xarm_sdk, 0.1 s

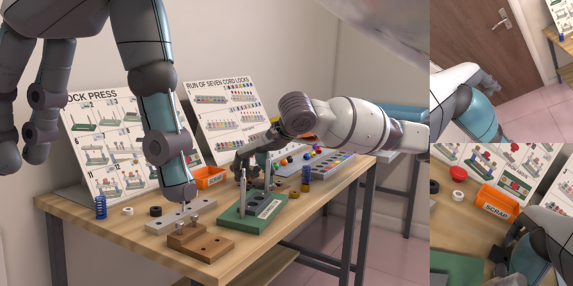R 781 -328 5, 0 0 -100, 95 -30 0, 22, tips 24 28 133, 25 87 135, 8 55 93. L 598 428 306, 0 0 -100, -100 0 0, 119, tips 22 14 152, 30 -130 154, 6 -130 154. Base. Camera 396 625 387, 45 -86 -24, -88 -47 2
right.set_servo_cartesian([780.6, -328.4, 4.9, -179.9, 0.0, 72.5])
right.set_gripper_position(157)
right.move_thumb(24.1, 28.5, 132.8)
right.move_index(25.0, 87.2, 135.4)
right.move_middle(8.5, 54.5, 93.2)
left.set_servo_cartesian([598.4, 428.3, 306.1, 179.9, 0.0, -89.9])
left.set_gripper_position(850)
left.move_thumb(21.5, 13.6, 151.9)
left.move_index(29.9, -129.6, 153.6)
left.move_middle(5.8, -130.2, 154.5)
base.move(0.0, 0.0, 0.0)

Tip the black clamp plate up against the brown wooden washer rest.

right.set_servo_cartesian([780.7, -328.3, 2.0, -180.0, 0.0, 72.4])
right.set_gripper_position(160)
right.move_thumb(24.7, 28.0, 133.2)
right.move_index(24.9, 87.1, 135.4)
right.move_middle(7.7, 54.5, 92.8)
left.set_servo_cartesian([598.1, 428.3, 306.3, 179.9, 0.0, -89.9])
base.move(0.2, 0.1, 0.0)
